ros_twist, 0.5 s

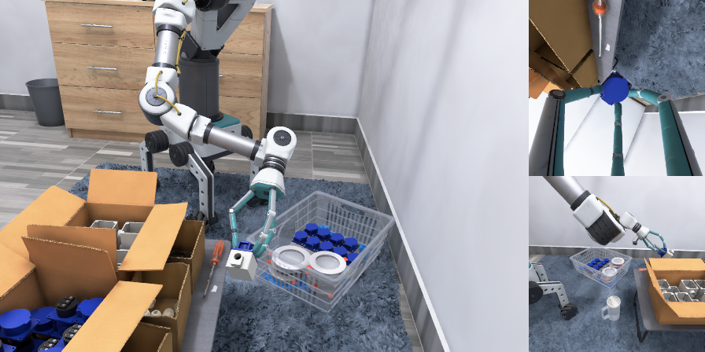R 778 -464 368, 39 -72 -58, 85 52 -8, 36, tips 0 -33 200, 16 13 201, -15 12 201. Base. Camera 1320 -1021 915, -61 67 -42, 72 69 4

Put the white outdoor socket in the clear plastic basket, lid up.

twist: {linear: {x: -0.067, y: 0.242, z: -0.009}, angular: {x: 0.65, y: -0.36, z: -0.35}}
gripper: {position: 0.016}
thumb: {thumb_x: 0.000, thumb_y: -0.021, thumb_z: 0.007}
index: {index_x: -0.001, index_y: 0.004, index_z: 0.003}
middle: {middle_x: 0.013, middle_y: -0.004, middle_z: -0.004}
cmd_vel: {linear: {x: 0.000, y: 0.000}, angular: {z: 0.000}}
